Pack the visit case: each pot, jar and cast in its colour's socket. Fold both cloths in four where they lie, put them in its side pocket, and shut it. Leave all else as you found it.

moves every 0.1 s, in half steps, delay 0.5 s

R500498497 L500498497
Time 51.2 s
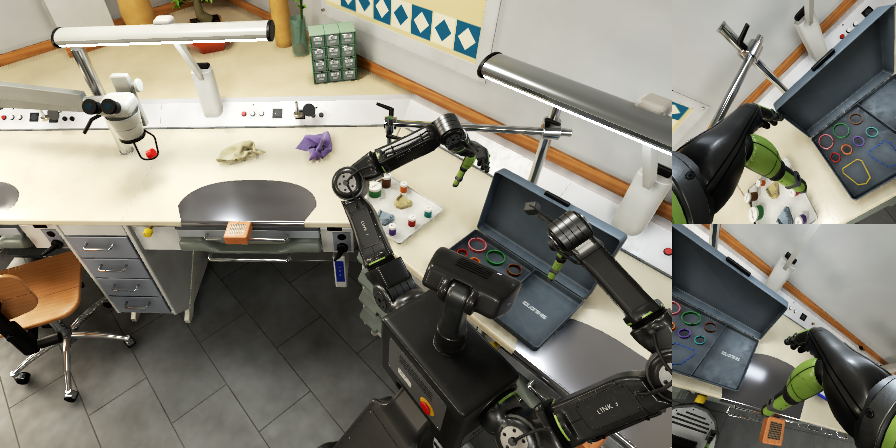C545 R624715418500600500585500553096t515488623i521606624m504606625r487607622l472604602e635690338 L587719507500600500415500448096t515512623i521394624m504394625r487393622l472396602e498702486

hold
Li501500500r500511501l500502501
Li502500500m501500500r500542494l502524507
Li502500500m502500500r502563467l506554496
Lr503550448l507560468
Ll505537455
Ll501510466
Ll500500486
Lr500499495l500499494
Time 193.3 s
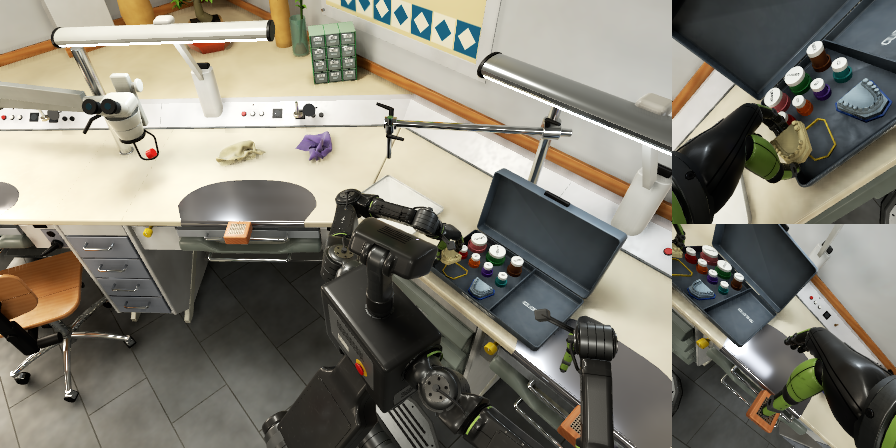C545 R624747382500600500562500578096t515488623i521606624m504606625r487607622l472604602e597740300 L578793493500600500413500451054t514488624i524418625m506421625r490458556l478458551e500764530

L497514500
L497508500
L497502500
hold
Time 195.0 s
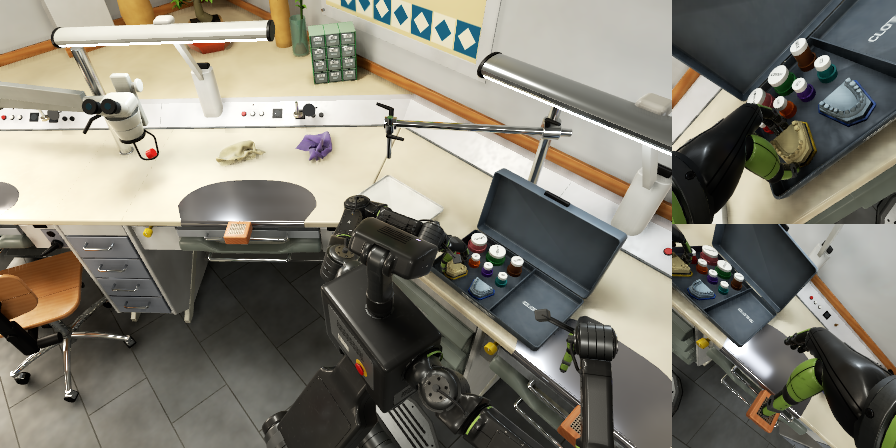C545 R623747382500600500562500578096t515488623i521606624m504606625r487607622l472604602e597740300 L580800490500600500413500451054t514488624i524418625m506421625r490458556l478458551e503768529

hold
hold
L499498499
L500498497
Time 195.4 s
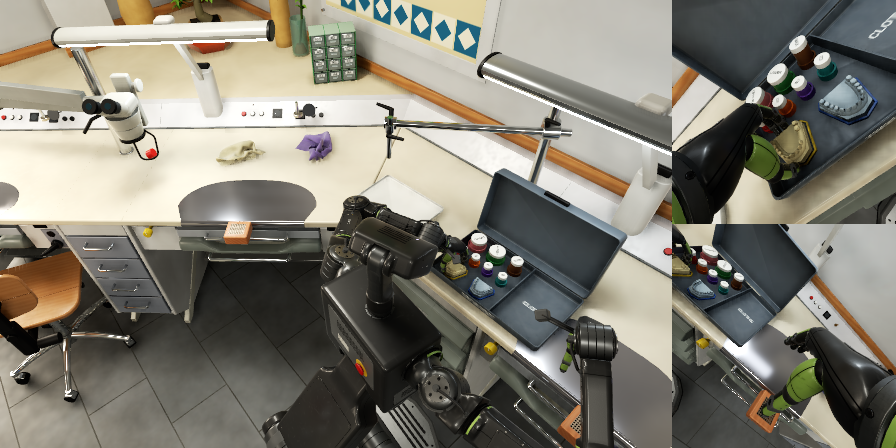C545 R623747382500600500562500578096t515488623i521606624m504606625r487607622l472604602e597740300 L580802490500600500412500452054t514488624i524418625m506421625r490458556l478458551e502769529

hold
L500500500
L500500500
hold
hold
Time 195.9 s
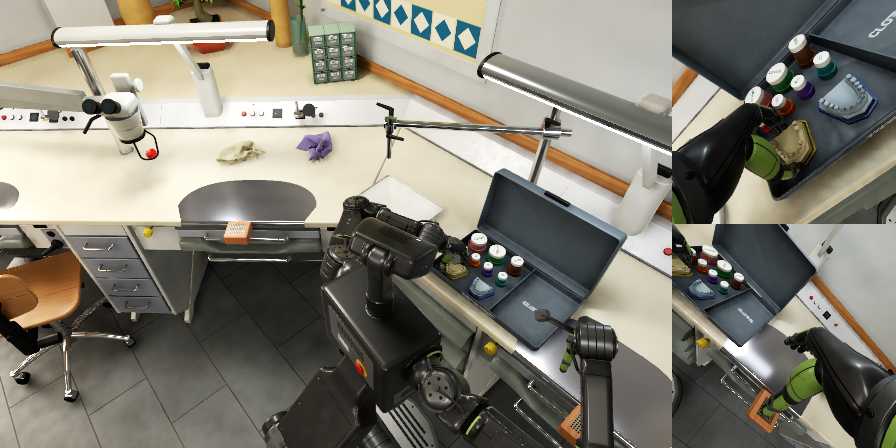C545 R623747382500600500562500578096t515488623i521606624m504606625r487607622l472604602e597740300 L581802490500600500412500452053t514488624i524418625m506421625r490458556l478458551e502769528

hold
L497498500t500491499i500506499m500504499
Lt500499500i500501500m500501500
Lt500502500i500498500m500498500
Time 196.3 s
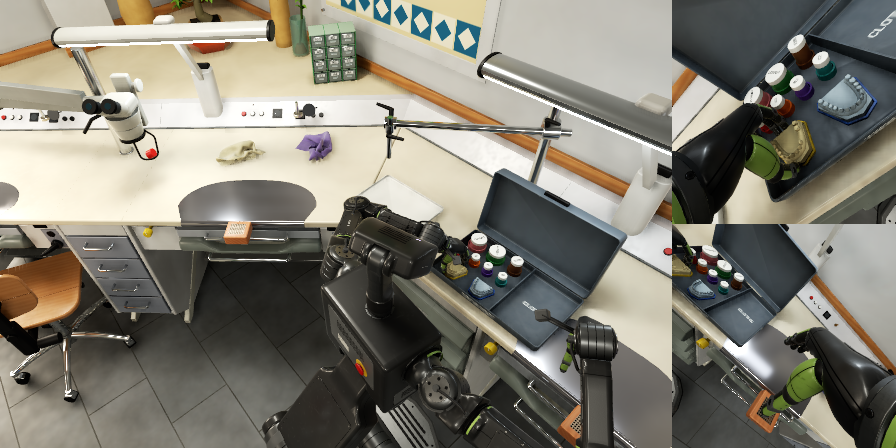C545 R623747382500600500562500578096t515488623i521606624m504606625r487607622l472604602e597740300 L581803490500600500412500452054t514488624i524418625m506421625r490458556l478458551e502769528

Lt500503500i500495500m500495500
Lt500504500i500494500m500493500r500501502l500501501
Lt501503500i500497500r500501504l500500503
Ll500501504
Lt501500500i500501500r500501506
Ll501502504
Lr500501504
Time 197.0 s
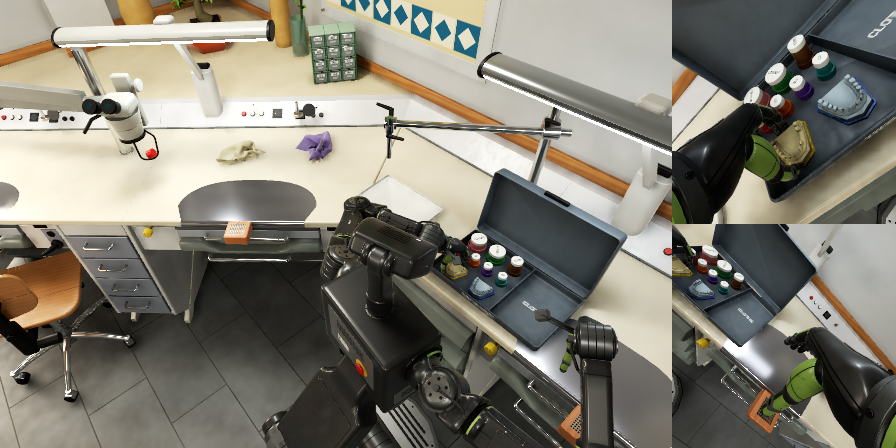C545 R623747382500600500562500578096t515488623i521606624m504606625r487607622l472604602e597740300 L581803490500600500412500452060t514491624i524415625m506417625r490458557l478458551e502769528

Ll501501503
Lr500500502
hold
L497496500l500500501
